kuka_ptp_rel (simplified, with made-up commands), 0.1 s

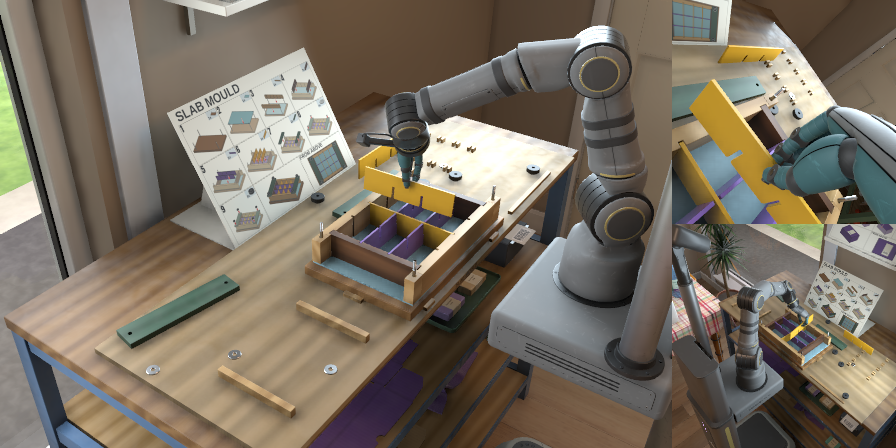R joints -39 9 -17 111 -37 69 112, 432 44 144, 1 1 -100, 27 -96 -1, 0, tips 15 34 105, 18 47 105, 3 45 105. Torso joints 541. Base. Camera -190 1119 879, 49 -67 -56, -81 -59 -1

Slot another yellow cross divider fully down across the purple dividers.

PTP_REL {A1 0.29, A2 0.03, A3 -0.24, A4 0.36, A5 0.35, A6 0.42, A7 1.20}
